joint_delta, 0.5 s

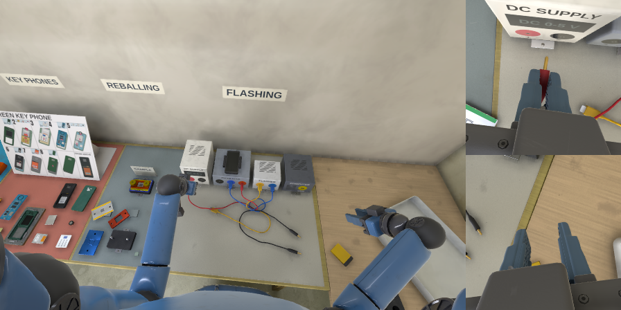R joints 45 -3 112 33 -98 -68, 418 -386 161, 48 28 -83, 50 -86 0, 34. L joints 2 -5 105 4 -72 -7, 506 217 100, 47 -5 -88, -9 -100 0, 10. Torso joints 832. Base. Camera 103 7 896, 59 5 -81, 9 -100 0

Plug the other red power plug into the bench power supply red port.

L522524441489535525490 B500500500
